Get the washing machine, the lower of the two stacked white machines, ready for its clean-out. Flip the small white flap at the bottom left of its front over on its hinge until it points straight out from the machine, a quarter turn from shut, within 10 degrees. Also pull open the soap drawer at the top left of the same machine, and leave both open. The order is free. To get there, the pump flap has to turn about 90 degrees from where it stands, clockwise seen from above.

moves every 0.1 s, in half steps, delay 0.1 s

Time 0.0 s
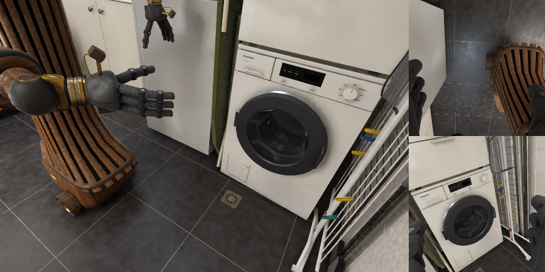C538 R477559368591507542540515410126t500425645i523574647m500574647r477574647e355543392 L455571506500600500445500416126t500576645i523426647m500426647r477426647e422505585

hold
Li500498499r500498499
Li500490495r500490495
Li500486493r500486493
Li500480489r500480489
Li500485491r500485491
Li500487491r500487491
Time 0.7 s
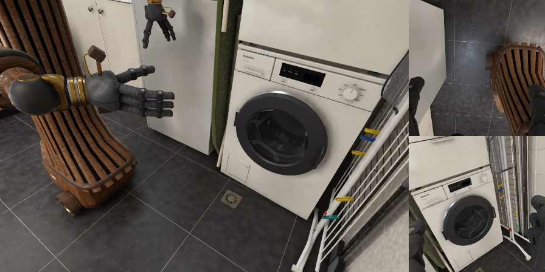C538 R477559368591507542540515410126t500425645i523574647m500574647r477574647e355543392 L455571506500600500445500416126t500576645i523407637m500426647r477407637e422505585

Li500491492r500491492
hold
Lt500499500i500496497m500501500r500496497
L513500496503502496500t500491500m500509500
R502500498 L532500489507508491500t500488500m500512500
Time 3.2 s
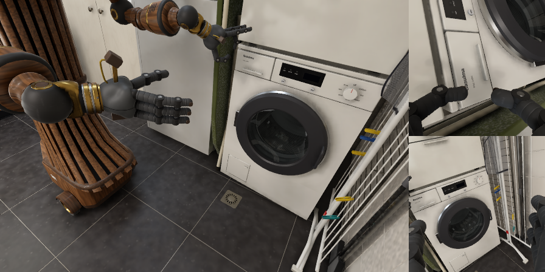C538 R487559361591507542540515410126t500425645i523574647m500574647r477574647e366539386 L540572480582552525451585483023t500523629i523397629m500482631r477397629e421545513

R503500496 L534500491508510489500t500500499m500502499
R500500498 L514500498t500497498i500502502m500507497r500502502
L502498500t500500499i500501500m500502499r500501500
Lt500498501m500498501
Lt500499501i500499499r500499499
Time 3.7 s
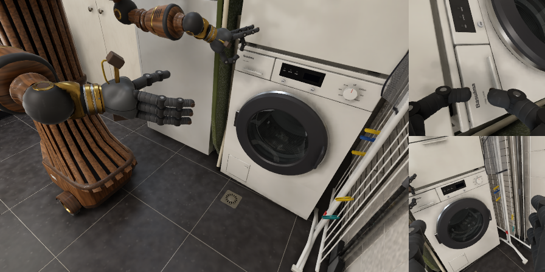C538 R488559361591507542540515410126t500425645i523574647m500574647r477574647e367539386 L544572479585547523454588488018t500521628i523400632m500485630r477400632e423545512

R500504502 L500504500i500496496r500496496
R500516500e500516500 L500516500i500496496r500496496e500516500
R500532500e500534500 L500532500i500496496r500496496e500534500
R500544500e500542500 L500544500i500498498r500498498e500542500
R500550500e502540500 L500550500e500540498
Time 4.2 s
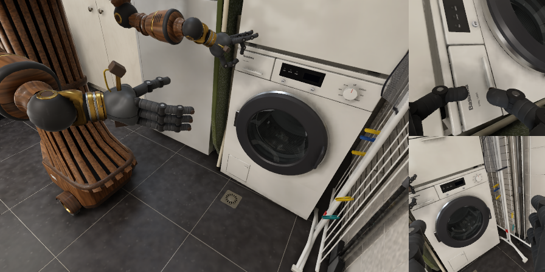C538 R488566361591507542540516410126t500425645i523574647m500574647r477574647e367544386 L545578479585547523454588488020t500520629i523401632m500482631r477401632e423551512

R500546500e502538500 L500546500e500540498
R500538500e500540500 L500538502e500540500
R498536500e500540500 L500536502e500540500
R498534500e498540500 L500536500e500540500
R500526500e496540501 L500526500i500497498r500497498e500540500
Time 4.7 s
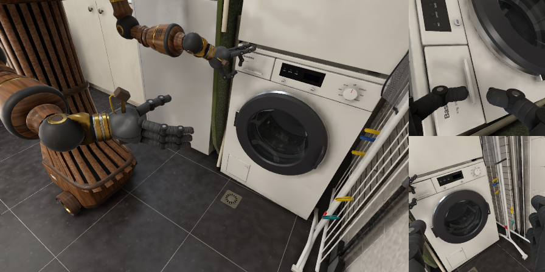C538 R488578361591507542540515410126t500425645i523574647m500574647r477574647e367556386 L545590479585547523454588488020t500520629i523401632m500482631r477401632e423562512

hold
Li500496496r500496496
Li500498498r500498498
hold
hold
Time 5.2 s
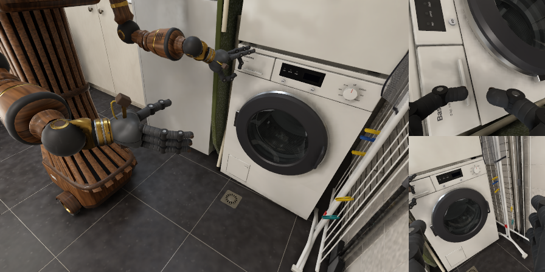C538 R488579361591507542540515410126t500425645i523574647m500574647r477574647e367558386 L545591479585547523455588488020t500520629i523398629m500482631r477398629e423565512

L505502505503496494500
L513504510506492487500
L518508513507488481500
L520510515509486477500
L522510515512486475500
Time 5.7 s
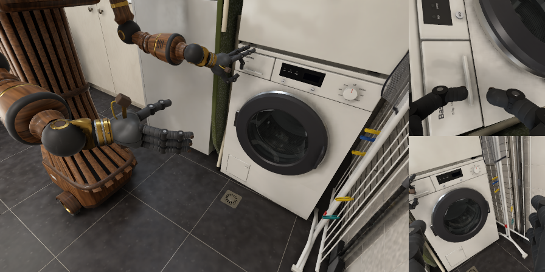C538 R488579361591507542540515410126t500425645i523574647m500574647r477574647e367558386 L549593482588534533468594490020t500520629i523398629m500482631r477398629e425564509

L524510516512484475500
L526510516510484475500
L526510518510486473500
L524508518512486475500
L526508518511486477500
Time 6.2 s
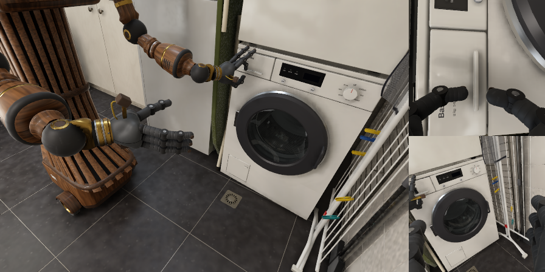C538 R488579361591507542540515410126t500425645i523574647m500574647r477574647e367558386 L556595487588508548493600498020t500520629i523398629m500482631r477398629e435561500

L527506520509488479500
L527504522507492483500
L529502525506494489500
L529500525503498494500t500496500m500504500
L519500519500500498500t500495500m500505500
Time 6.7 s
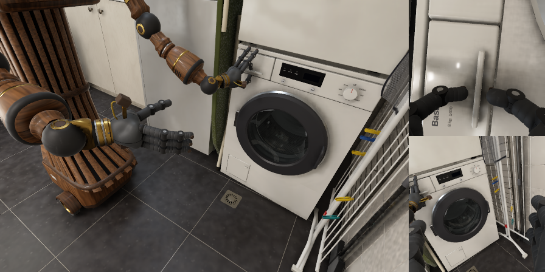C538 R488579361591507542540516410126t500425645i523574647m500574647r477574647e367558386 L564596493584492553507600504019t500520629i523398629m500483631r477398629e451552494

L510502512t500495500m500505500
L505500505t500496500m500505500
Lt500497500m500505500
Lt500497500m500505500
Lt500496500m500505500
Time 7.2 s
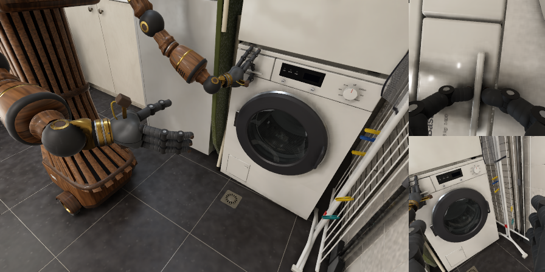C538 R488579361591507542540516410126t500425645i523574647m500574647r477574647e367558386 L565596495584492553507600504006t500514629i523398629m500490631r477398629e453551494

Lt500496500m500500499
L500500502t500498498m500506496
Lt500491493i500505504m500518487r500505504
Lt500485488i500506505m500527479r500506505
L498500500t500484488i500506505m500528477r500506505
L493500495500502500500t500483488i500506505r500506505
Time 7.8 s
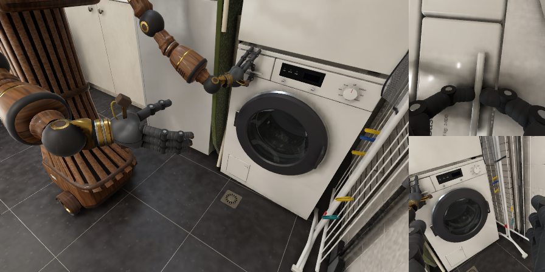C538 R488579361591507542540515410126t500425645i523574647m500574647r477574647e367558386 L565596495584492554507600504002t500512628i523403633m500491630r477403633e453551494

L486498488502504498500i500506505m500528477r500506505
L478500474502508498500t500483487i500507505r500507505
L469498463500512500500i500507504r500507504
L461498452500516502500
L456500445500520500500i500506503r500506503
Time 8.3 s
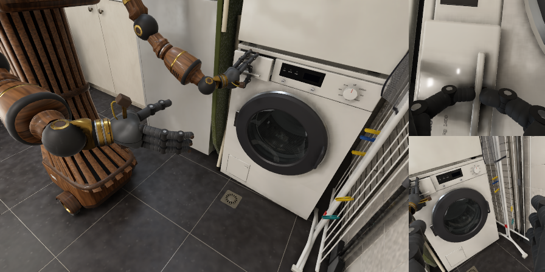C538 R488579361591507542540516410126t500425645i523574647m500574647r477574647e367558386 L559596487588492546507600504002t500512629i523412640m500492631r477412640e443557496

L451500438500522500500i500507504m500528476r500507504
L449500436500522500500
L449500436500522500500i500506503r500507504
L452500440500522500500
L459500447500520500500
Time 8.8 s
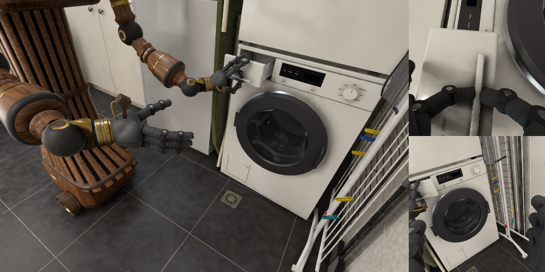C538 R488579361591507542540516410126t500425645i523574647m500574647r477574647e367558386 L546596469596492528507600503002t500512629i523420644m500492631r477413641e426563496

L466500456500516502500t500486490m500523483r500505503
L476500468498512502500t500495497i500499500m500509495r500502501
L485500480498510500500t500501500m500499500r500501500
L492500489t500502500m500498500
Lt500503500m500497500r500501501
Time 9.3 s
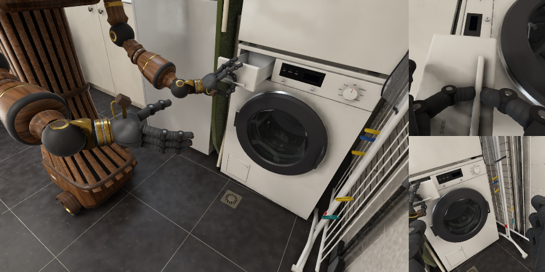C538 R488579361591507542540515410126t500425645i523574647m500574647r477574647e367558386 L540596462598492519508600502005t500513629i523420644m500490632r477412640e420564496

Lt500504499m500496499
Lt500509500i500489494m500491499r500496498
Lt500506500i500484490m500493499r500494496
Lt500503500i500484489r500492494
L496500489500502502500i500488491r500489491
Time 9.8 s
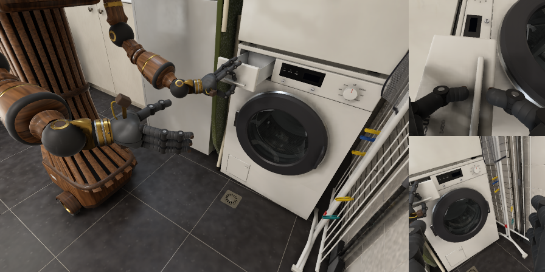C538 R488579361591507542540515410126t500425645i523574647m500574647r477574647e367558386 L540596461598492518508600502020t500520629i523407637m500482631r477407636e420564496

L488500470499508506500i500492493
L491494454498512514500t500498500i500495495m500501500
L502486446499514522500i500497497r500497498
L516480448498514528500
L525476457500514530500m500501500
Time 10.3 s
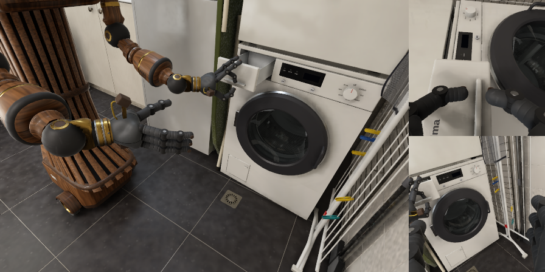C538 R488579361591507542540515410126t500425645i523574647m500574647r477574647e367558386 L540594449599509508491600500018t500519629i523398629m500483631r477397629e416564493

L528474464500514528500
L527476466500512528500
L527478466500510530500
L530476462499512532500
L530478462499512532500
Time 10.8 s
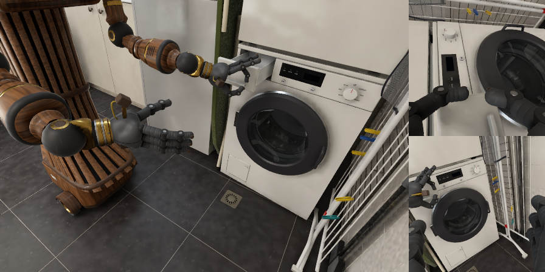C538 R488579361591507542540515410126t500425645i523574647m500574647r477574647e367558386 L548588439593536497464593502017t500518629i523398629m500483630r477397629e424562489

L525480467500510526500
L518486476501508520500
L508492487500504512500
L503496496499502504500
hold
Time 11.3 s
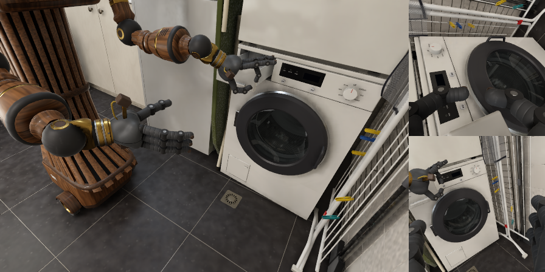C538 R488579361591507542540515410126t500425645i523574647m500574647r477574647e367558386 L552585433586550492450586505017t500518629i523398629m500483630r477397629e431559486

hold
hold
R500502500 L500502502
R500508500e500510500 L500508502e500510500
R500514502e498520500 L500516500e500518500
R500522502e498526502 L500522500e500524500
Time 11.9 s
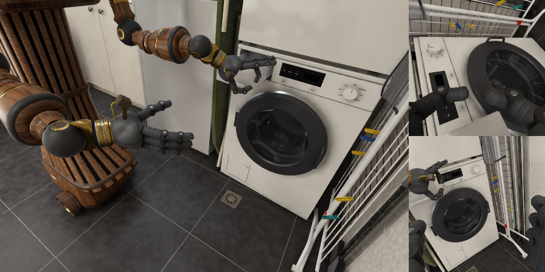C538 R488580361591507542540515410126t500425645i523574647m500574647r477574647e367561386 L552587433586550492450586505017t500518629i523398629m500483630r477397629e431561487

R500528500e500528500 L500526500e500528500
R498532500e500534500 L498532500e500534500
R498538500e500538500 L498538500e500538500
R500544500e502540500 L500544500e500540500
R500548500e502540498 L500550500e500540500
